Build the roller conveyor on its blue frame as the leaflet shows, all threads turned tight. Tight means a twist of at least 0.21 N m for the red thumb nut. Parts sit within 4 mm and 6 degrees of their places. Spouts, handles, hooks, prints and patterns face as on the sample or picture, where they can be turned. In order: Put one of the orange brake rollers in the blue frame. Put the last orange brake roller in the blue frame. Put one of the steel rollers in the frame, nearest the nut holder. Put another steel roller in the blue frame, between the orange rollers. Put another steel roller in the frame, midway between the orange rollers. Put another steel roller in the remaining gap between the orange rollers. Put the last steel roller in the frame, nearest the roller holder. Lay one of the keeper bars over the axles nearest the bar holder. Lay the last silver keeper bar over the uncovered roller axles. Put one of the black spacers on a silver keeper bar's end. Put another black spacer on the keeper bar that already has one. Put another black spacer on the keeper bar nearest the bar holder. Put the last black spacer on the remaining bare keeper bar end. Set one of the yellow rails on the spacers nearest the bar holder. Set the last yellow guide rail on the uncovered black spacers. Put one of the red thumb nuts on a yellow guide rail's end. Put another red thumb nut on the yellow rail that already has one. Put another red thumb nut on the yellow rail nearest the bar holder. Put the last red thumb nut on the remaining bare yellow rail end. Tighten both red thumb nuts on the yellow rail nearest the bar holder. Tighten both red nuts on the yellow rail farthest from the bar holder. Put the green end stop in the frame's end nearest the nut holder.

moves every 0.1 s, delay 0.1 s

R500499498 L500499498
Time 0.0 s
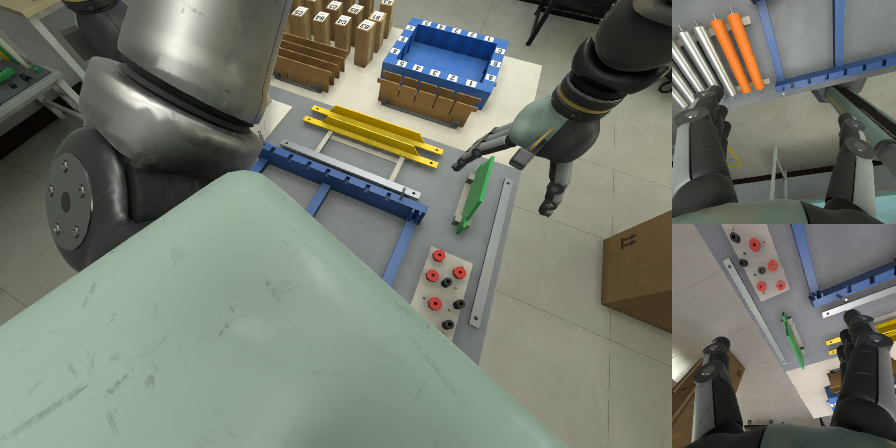C562 R574592322500600500429500570126t500425645i523574647m500574647r477574647e599501253 L429581353500600500572500430126t500576645i523426647m500426647r477426647e502495340 E545563

E490499
E466498
E433496
E401494
E382492
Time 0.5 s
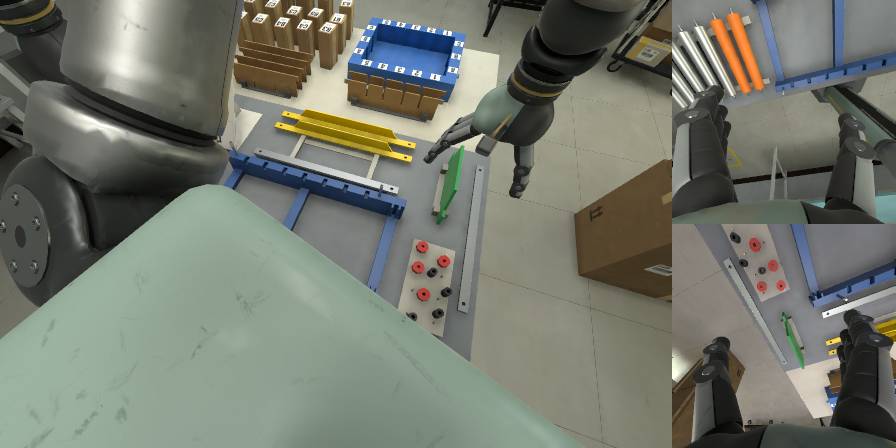C561 R559592333500600500418500557126t500425645i523574647m500574647r477574647e595501270 L411581338500600500583500444126t500576645i523426647m500426647r477426647e484495338 E534562

E379492
E393493
E423495
hold
hold
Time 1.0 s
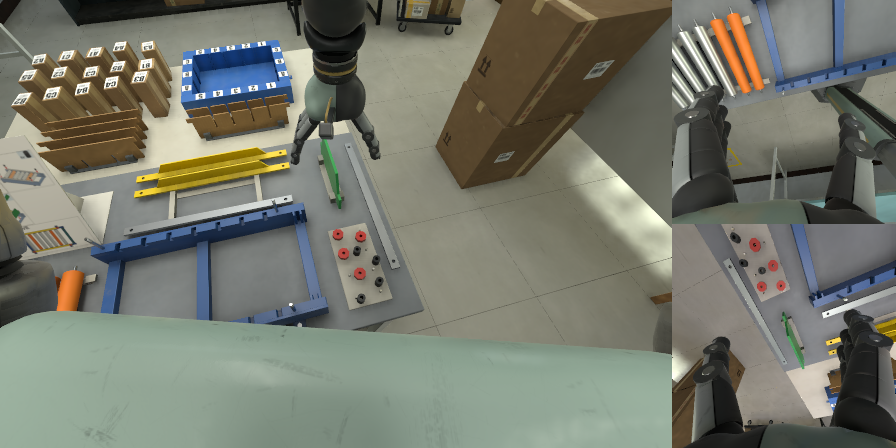C559 R501593347500600500400500504126t500425645i523574647m500574647r477574647e565501313 L373581273500600500600500497126t500576645i523426647m500426647r477426647e435495312 E502560

hold
hold
hold
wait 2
R507499501t500503500i500497500m500497500r500497500
R515499503t500506500i500494500m500494500r500494500
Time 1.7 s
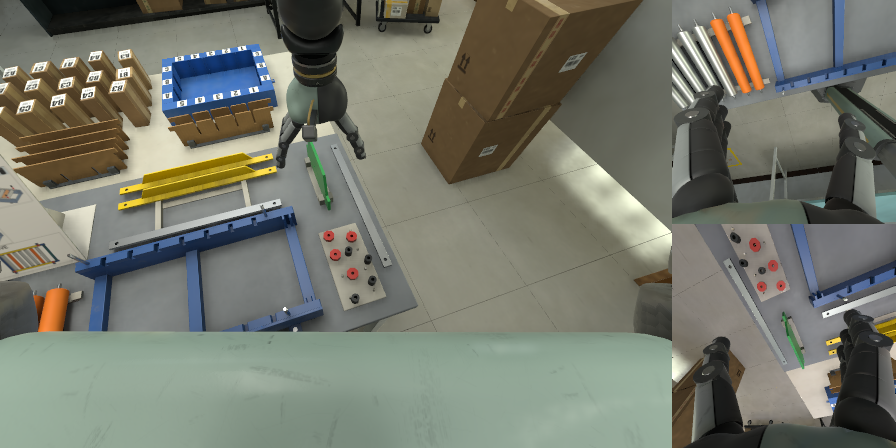C559 R497593347500600500400500500126t500425645i523574647m500574647r477574647e562501316 L372581268500600500600500500126t500576645i523426647m500426647r477426647e433495309 E500560

R527499506t500509500i500491500m500491500r500491500
R537499509t500510500i500490500m500490500r500490500
R545499512t500509500i500490500m500490500r500490500
R549499513t500508499i500490499m500490499r500490499e532499493
R549499513t500506499i500489499m500489499r500489499e531498491
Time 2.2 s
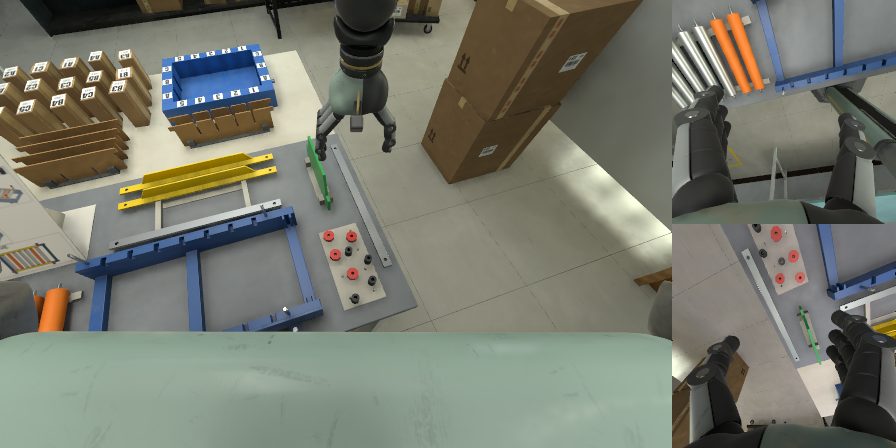C559 R515593353500600500400500500104t500438646i523559647m500559647r477559647e575502315 L372581268500600500600500500126t500576645i523426647m500426647r477426647e433495309 E500560

R549499513t500506500i500489500m500489500r500489500e530500492
R550499514t500507500i500489500m500489500r500489500e528502492
R551499514t500508499i500489500m500489500r500489500e526502491
R550499513t500509500i500489500m500489500r500489500e524502491
R549499513t500510500i500489500m500489500r500489500e521502491
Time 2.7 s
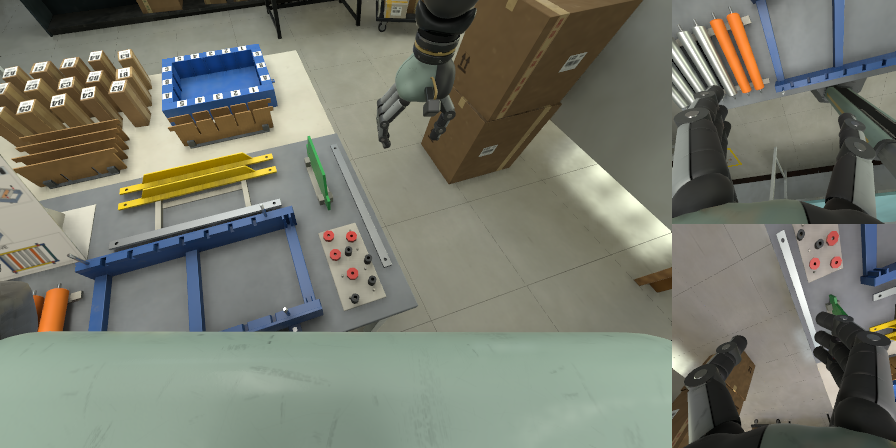C559 R542593361500600499400500500077t500447645i523542646m500542646r477542646e592502309 L371581268500600500600500500126t500576645i523426647m500426647r477426647e432495309 E500560

R545499512t500510500i500494500m500494500r500494500
R540498511t500510500i500495500m500495500r500495500
R528499507t500510500i500495500m500495500r500495500
R518499504t500510500i500496500m500496500r500496500
R508499501t500502500i500498500m500498500r500498500
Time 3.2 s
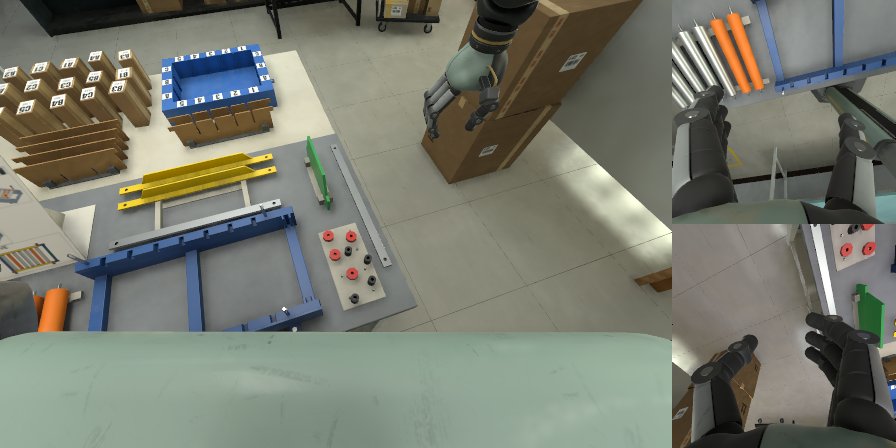C559 R562593367499600499400499500054t500461645i523532647m500532647r477532647e601503305 L371581268500600500600500500126t500576645i523426647m500426647r477426647e432495309 E500560

Rt500509498i500494499m500494499r500494499
Rt500503500i500499500m500499500r500499500
R500499499501500500500t500503500i500499500m500499500r500499500
Rt500501500i500502500m500502500r500502500
Rt500501500i500502500m500502500r500502500
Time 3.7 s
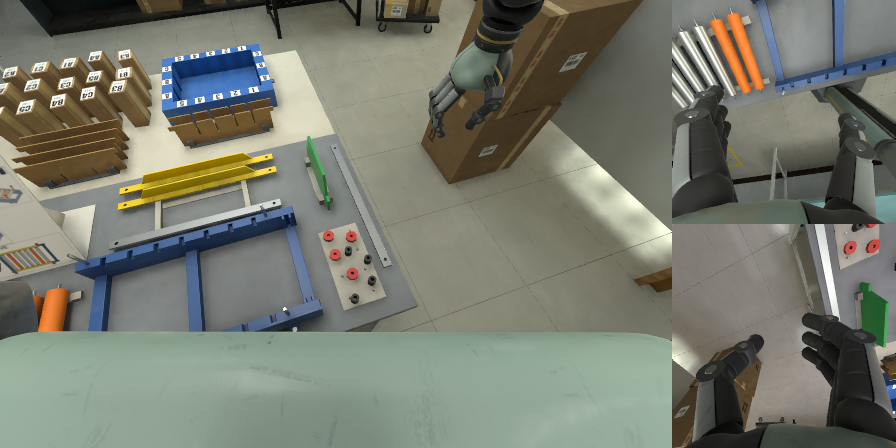C559 R564592367500600500400500500045t500467645i523529646m500529646r477529646e603503305 L371581268500600500600500500126t500576645i523426647m500426647r477426647e432495309 E500560

hold
hold
hold
R501499498
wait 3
B498502504
B493509516
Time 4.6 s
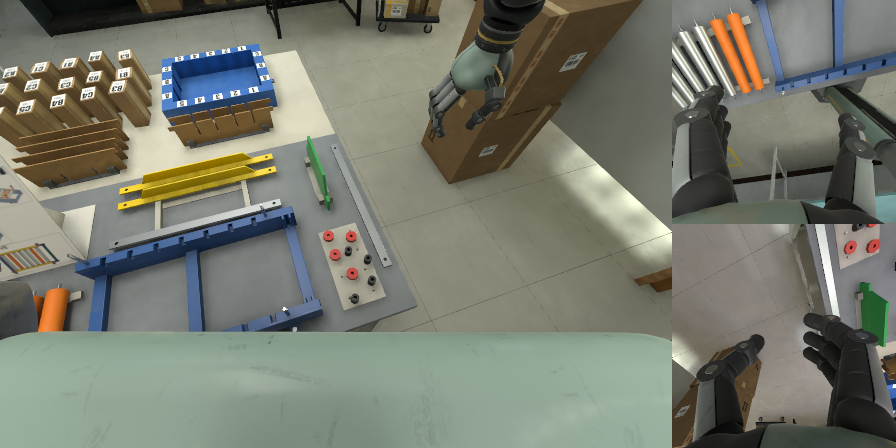C559 R564592367500600500400500500046t500467645i523531646m500531646r477531646e603503305 L371581268500600500600500500126t500576645i523426647m500426647r477426647e432495309 E500560

B485518533
B478526548
B473531558
B470533563
B470533563
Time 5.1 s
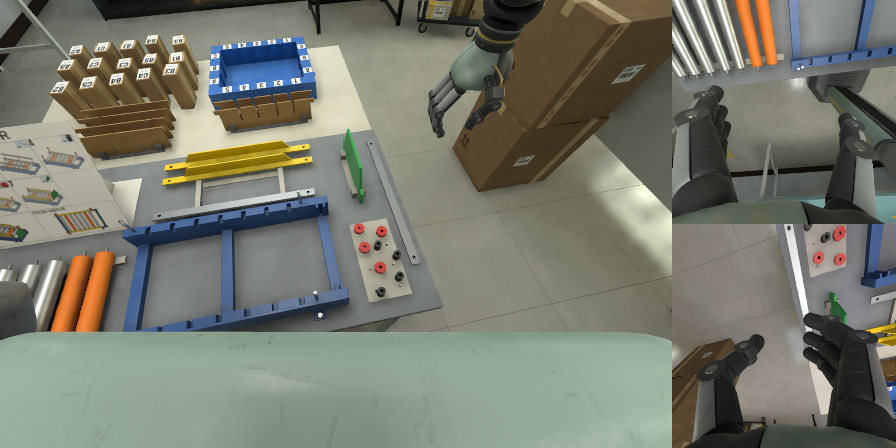C559 R563592366499600500400499500046t500467645i523531646m500531646r477531646e602503303 L371581267500600500600500500126t500576645i523426647m500426647r477426647e431495308 E500560

B472531559
B477525549
B484518536
R503501500 B492509518
hold
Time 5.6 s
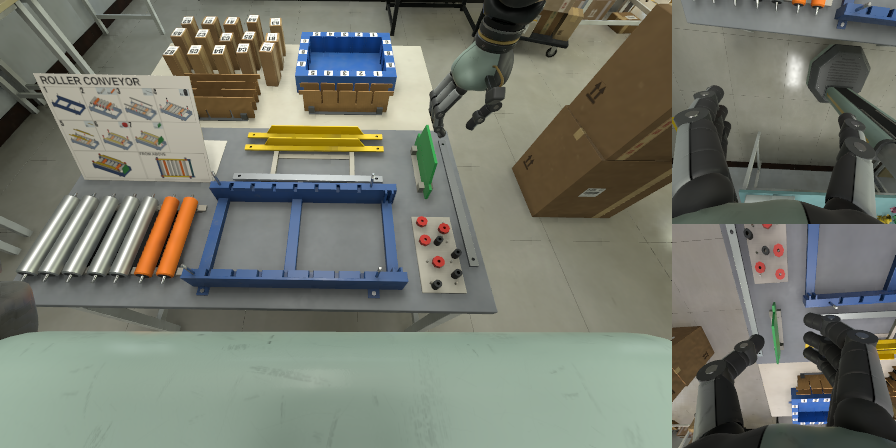C559 R565592367500600500400500500046t500468645i523531646m500531646r477531646e604503306 L372581268501600500600499500126t500576645i523426647m500426647r477426647e434495310 E500560

hold
hold
hold
hold
hold
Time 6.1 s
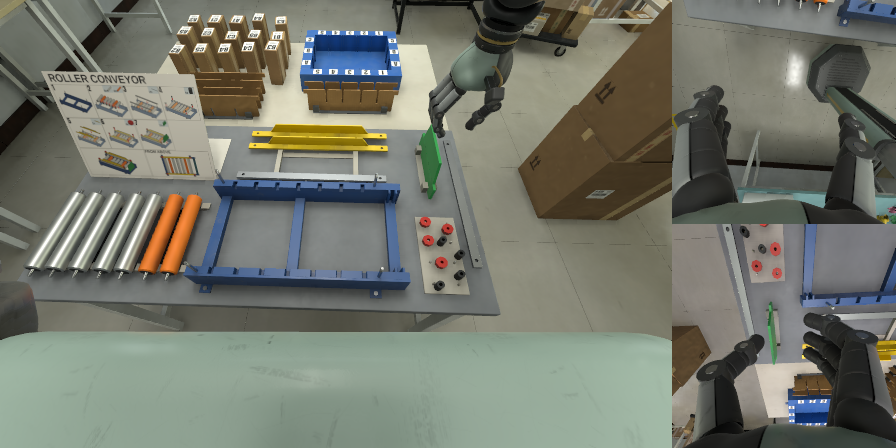C559 R564593367499600500400499500046t500468645i523531646m500531646r477531646e602503304 L371581268500600500600500500126t500576645i523426647m500426647r477426647e431495308 E500560

hold
hold
hold
L500499499
L495499498500500501500
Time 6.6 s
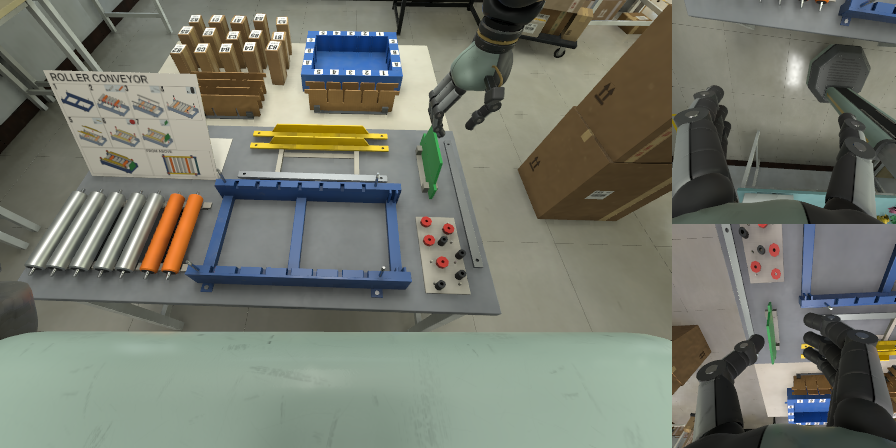C559 R564592367500600500400500500046t500468645i523531646m500531646r477531646e603503305 L371581268500600500600500500126t500576645i523426647m500426647r477426647e432495309 E500560

L487499499500500504500
L478499501500499506500e495508506
R500499499 L471499502499499508500e491512508
L463498504499500511500e489514508
L455496506500501513500e487516509
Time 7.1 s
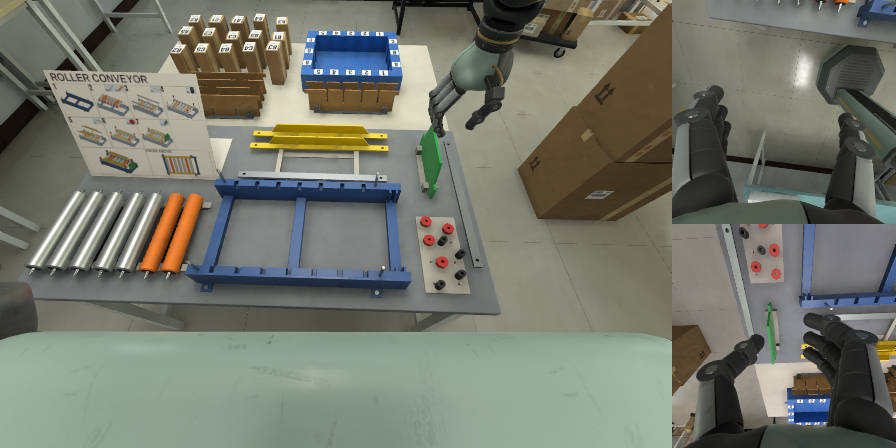C559 R564592367500600500400500500046t500468645i523531646m500531646r477531646e603503305 L362581269492600499600508501126t500576645i523426647m500426647r477426647e429498311 E500560

L448495508500501515500e484519509
L443494510501502517500e482522510
L440493514502503518500e481524509
L437492518502504519500e479527508
L434491523503506519500e477530507
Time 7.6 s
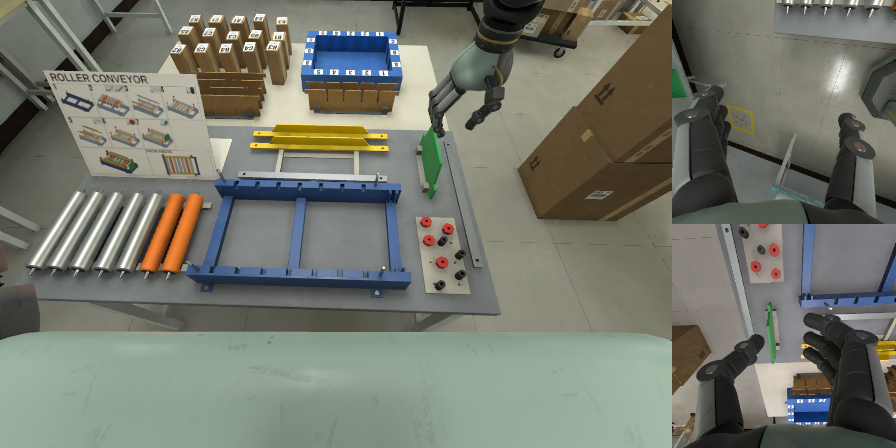C559 R564592367500600500400500500046t500468645i523531646m500531646r477531646e603503305 L333578275465594500594535499126t500576645i523426647m500426647r477426647e419508315 E500560

L435491528505508519500e475532505
L439493532507510518500e475533503
L443494536508512517500e474534500
L448495540509514516500e474537498
L454498542511516514500e475536495
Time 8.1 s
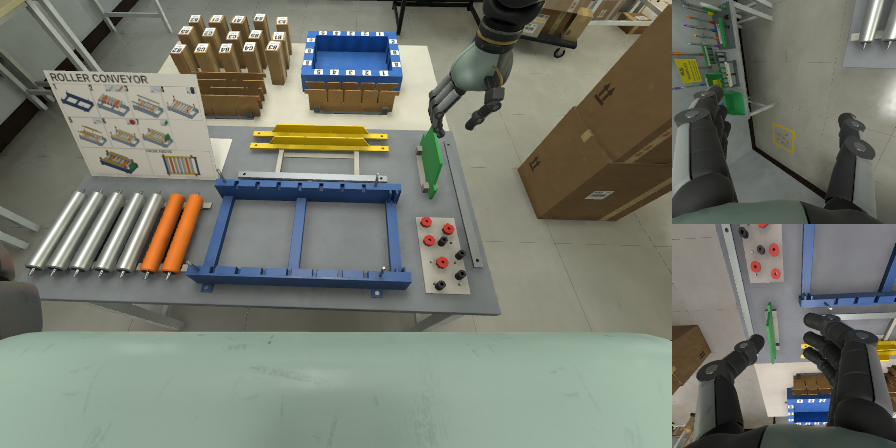C559 R564592367500600500400500500046t500468645i523531646m500531646r477531646e603503304 L297575291438577516577563490126t500576645i523426647m500426647r477426647e404525316 E500560

L462501543512517511500e474534491
L470504542513518508500e475534488
L479507540513518505500e475532486
L486509537514518503500e476531485
L493510533514518501500e478529483
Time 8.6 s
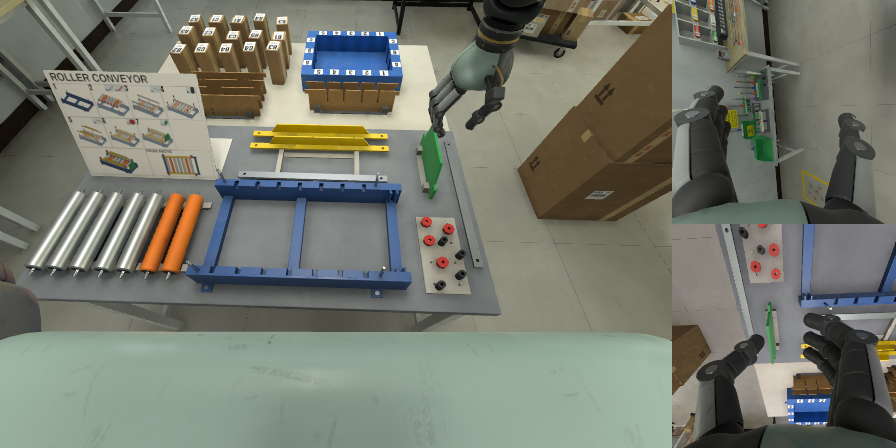C559 R564592367500600500400500500046t500468645i523531646m500531646r477531646e603503304 L278576315437559551561578485126t500576645i523426647m500426647r477426647e390543310 E500560

L500510528514518498500e479524480
L506510522514518495500e478522478
L509509516513517494500e481519477
L511508511512515493500e484517479
L514507507512514492500e485513479
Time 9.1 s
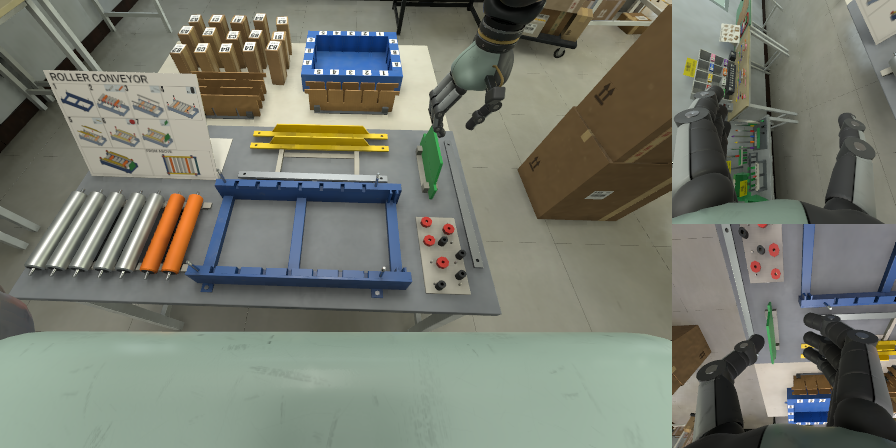C559 R564592367500600500400500500046t500468645i523531646m500531646r477531646e603503304 L278582330461545581561578486126t500576645i523426647m500426647r477426647e378556298 E500560

L515505503511513491500e486510479
L514502500509511491500e489508481
L513501498508510492500
L512500496507508493500
L510499495505506494500
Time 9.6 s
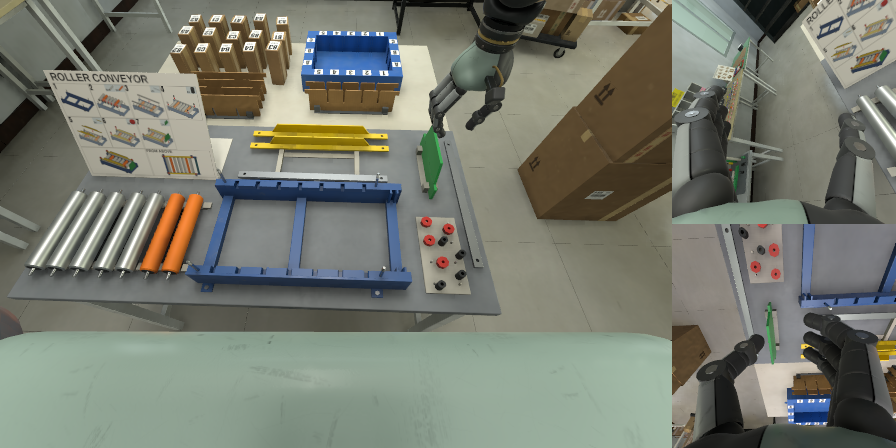C559 R564592367500600500400500500046t500468645i523531646m500531646r477531646e604503304 L285584333487532594569570485126t500576645i523426647m500426647r477426647e371562288 E500560

L509498496504505495500
L507498497503504496500
hold
L503499498
hold
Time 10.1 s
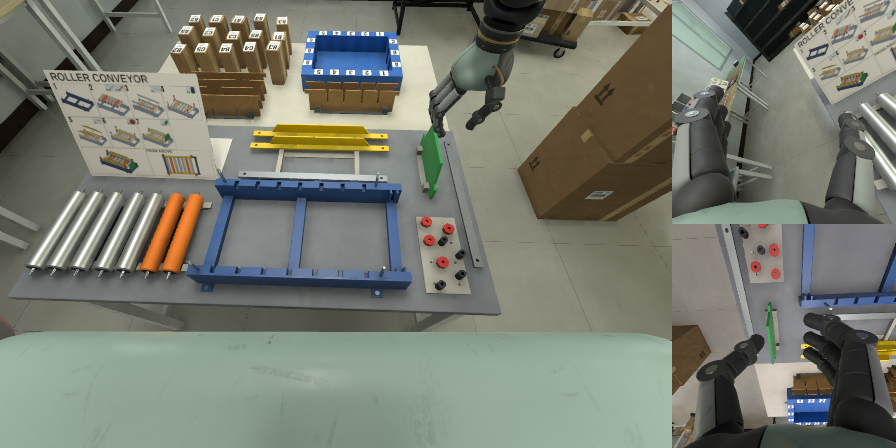C559 R564592367500600500400500500046t500468645i523531646m500531646r477531646e603503305 L289584332497526596574565484126t500576645i523426647m500426647r477426647e369563283 E500560

hold
hold
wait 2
L502497497
L503496497
hold
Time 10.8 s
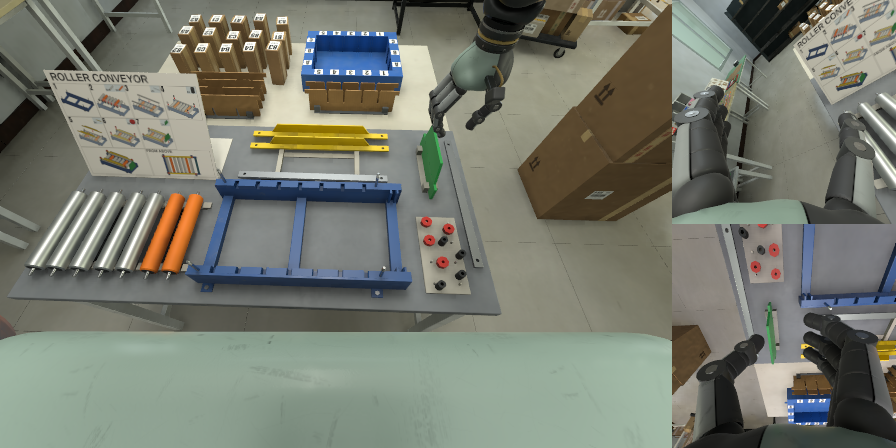C559 R564592367500600500400500500046t500468645i523531646m500531646r477531646e603503304 L289584331497526596574566484126t500576645i523426647m500426647r477426647e369563283 E500560

hold
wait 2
L501499499500501500500
L501499499499501501500
L501498499497501503500
L502498499495502504500
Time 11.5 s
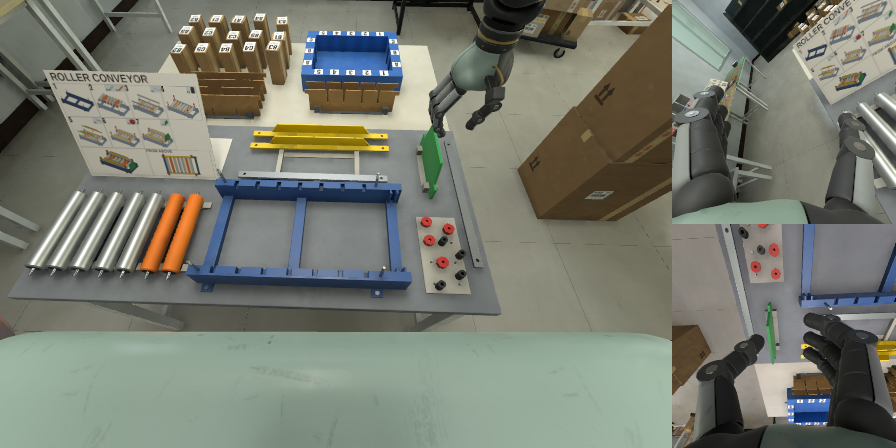C559 R564592367500600500400500500046t500468645i523531646m500531646r477531646e603503305 L289584331498527596573566483126t500576645i523426647m500426647r477426647e369563283 E500560

L501497500494503505500e501499503
L500497500493503506500
L500497501492503506500
L500497501490504508500
L500497501488505509500
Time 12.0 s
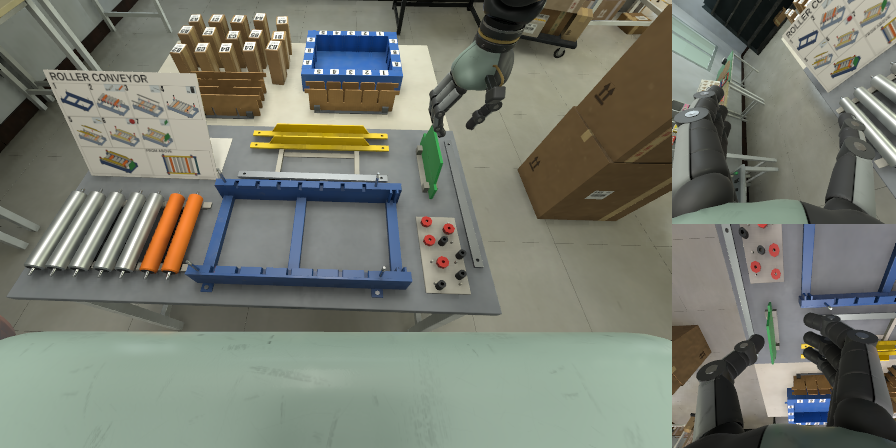C559 R564592367500600500400500500046t500468645i523531646m500531646r477531646e603503304 L288583332500539592566569471126t500576645i523426647m500426647r477426647e369562283 E500560

L499497501487505510500e503498504
L498496501487506511500
L497495502485506512500
L497494503484506513500e502496506
L497493503484507514500e503498506
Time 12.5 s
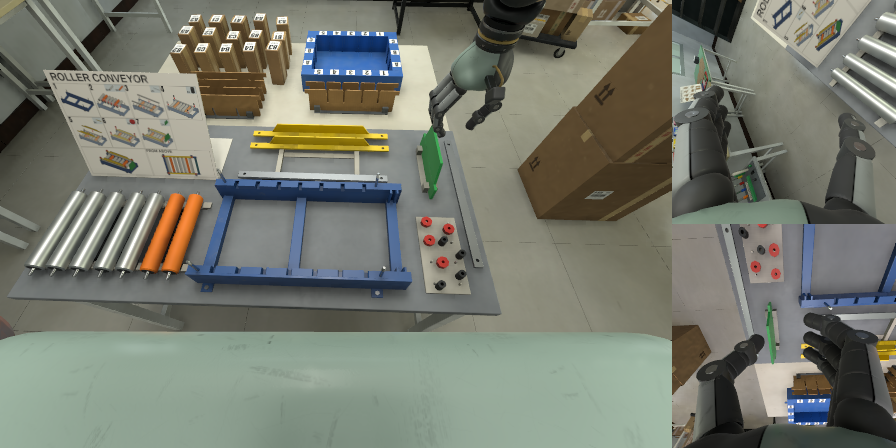C559 R564592367500600500400500500046t500468645i523531646m500531646r477531646e603503304 L287583333500562579548569446126t500576645i523426647m500426647r477426647e369560285 E500560

L496493504483507514500e503497505
L495492505482507515500e503496505
L496490506481508516500e503497506
L496489508480509517500e503498507
L496490510480509517500
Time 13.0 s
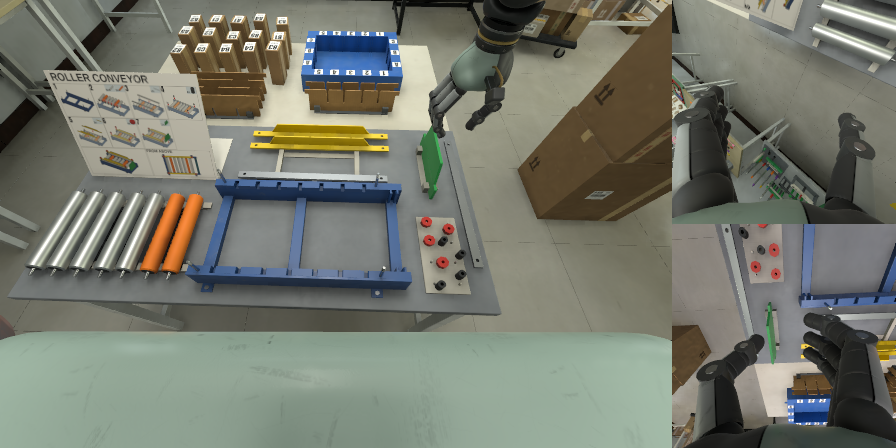C559 R564592367500600500400500500046t500468645i523531646m500531646r477531646e603503304 L283581335489584553520554419126t500576645i523426647m500426647r477426647e371558287 E500560

L497490511480509517500
L498489512480510518500
L499489514480511518500e503500506
L500491517479511518500e504499507
L501493518478511518500e504498507
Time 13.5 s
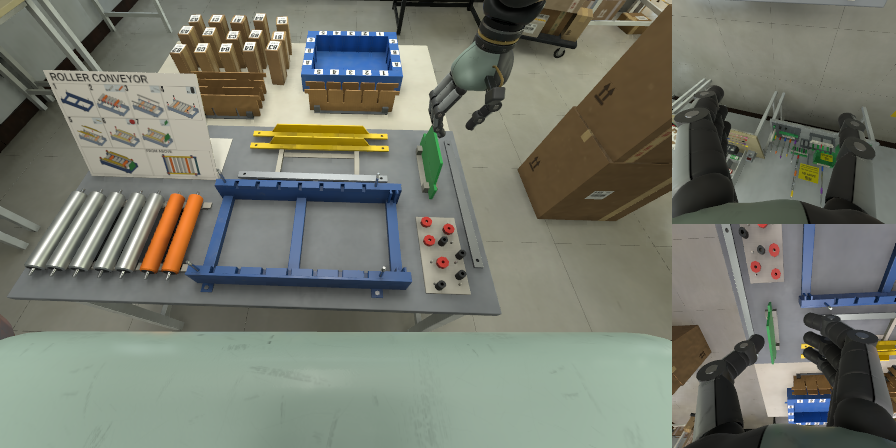C559 R564592367500600500400500500046t500468645i523531646m500531646r477531646e603503304 L280576341467592521490519402126t500576645i523426647m500426647r477426647e372557290 E500560

L503495518479512517500e504500507
L504498518479513516500e503500506
L505500519478513515500e505498506
L506503518478513515500e504500506
L507507517478513514500e504502505
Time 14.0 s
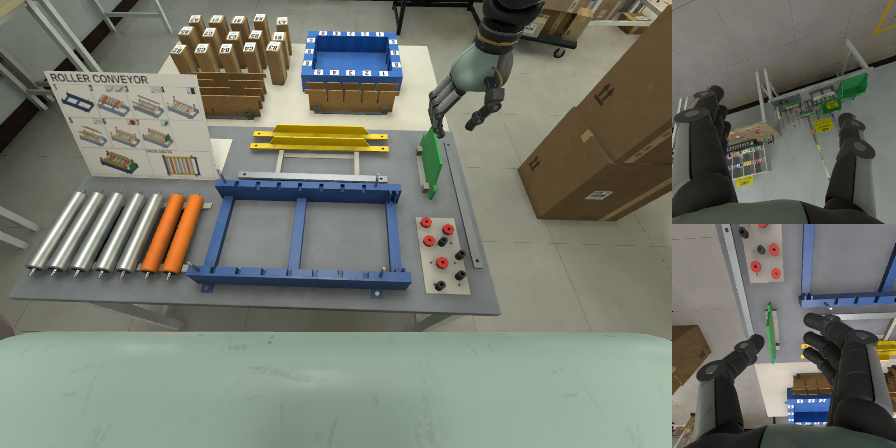C559 R564592367500600500400500500046t500468645i523531646m500531646r477531646e603503304 L280574351441580494469470410126t500576645i523426647m500426647r477426647e374557293 E500560

L508510515478513513500e504500505
L508513512477513511500e504501506
L507515509478512510500e504499507
L507518505478511509500e505500506
L506520501477510508500e504502507
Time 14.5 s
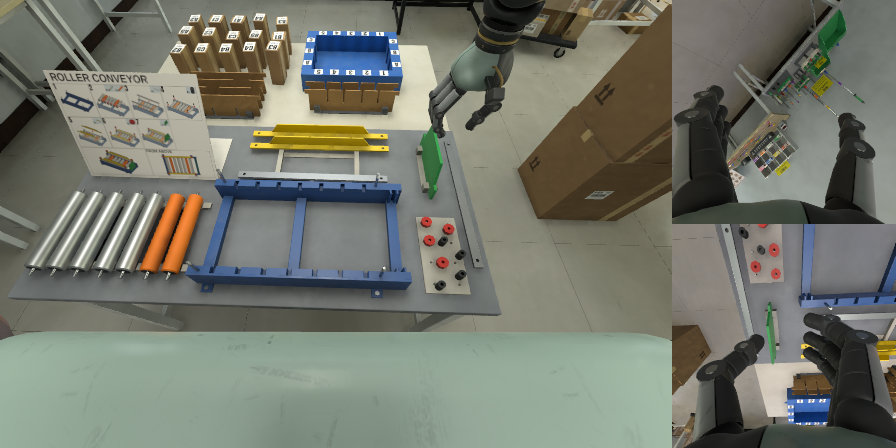C559 R564592367500600500400500500046t500468645i523531646m500531646r477531646e603503304 L282580359421558480462428441126t500576645i523426647m500426647r477426647e376558295 E500560

L505520497478509507500e505502506
L503520493478509506500e503502504
L502519489478507505500e504502506
L501519486479506504500e505502506
L500517483480505503500e504502505
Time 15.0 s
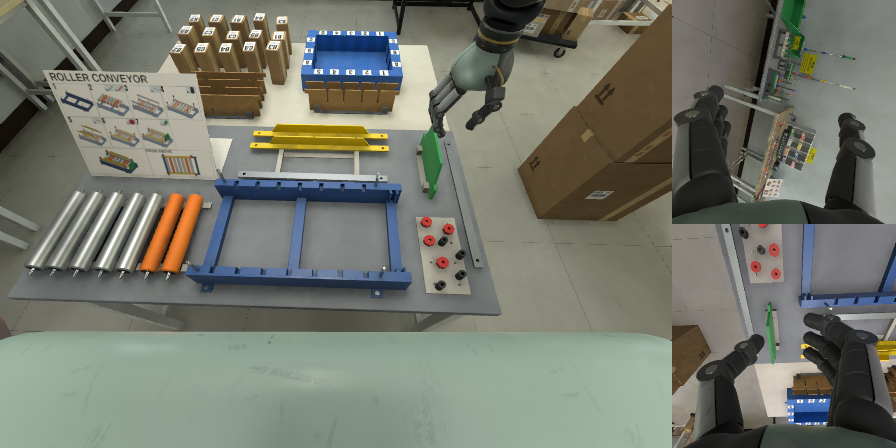C559 R564592367500600500400500500046t500468645i523531646m500531646r477531646e603503304 L283591358411536474467407484126t500576645i523426647m500426647r477426647e377559296 E500560

L498515480480503503500e504504505
L498511478481502503500e504504504
L498509477482502503500e503502505
L497507476483501503500e503503503
L497504477485500502500e503503503
